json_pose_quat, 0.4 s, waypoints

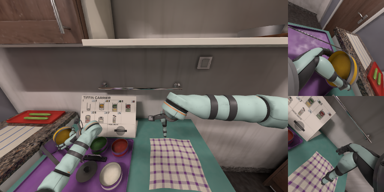R 526 -71 246, 0 0 -100, 100 0 0, 81, tips 13 -10 103, 18 89 104, 3 90 105. L 560 487 122, 51 84 -18, 78 -37 50, 81, tips 12 13 101, 17 -94 101, 3 -95 102. Base. Camera 171 5 577, 90 4 -43, 4 -100 -1
{"right": {"position": [0.526, -0.071, 0.246], "rotation": [0.000, -0.707, -0.707, 0.001], "gripper": 0.081, "thumb": [0.013, -0.010, 0.103], "index": [0.018, 0.089, 0.104], "middle": [0.003, 0.090, 0.105]}, "left": {"position": [0.560, 0.487, 0.122], "rotation": [0.155, -0.544, -0.542, -0.622], "gripper": 0.081, "thumb": [0.012, 0.013, 0.101], "index": [0.017, -0.094, 0.101], "middle": [0.003, -0.095, 0.102]}, "base": [0.000, 0.000, 0.000]}

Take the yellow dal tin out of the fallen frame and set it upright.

{"right": {"position": [0.526, -0.072, 0.246]}, "left": {"position": [0.560, 0.487, 0.124], "rotation": [0.156, -0.541, -0.542, -0.624], "gripper": 0.080, "thumb": [0.014, -0.010, 0.106], "index": [0.016, -0.077, 0.105], "middle": [0.005, -0.086, 0.103]}}
